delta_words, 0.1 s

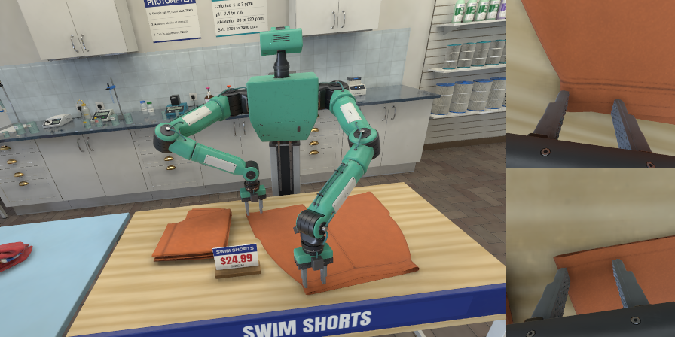R -54 715 1011, -1 100 -1, 98 1 18, 50. L 136 714 606, 2 99 -14, 98 0 17, 50. Base. Camera 741, -4 44 90, 100 8 0

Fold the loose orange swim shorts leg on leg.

R down 2 L down 2 B500500500
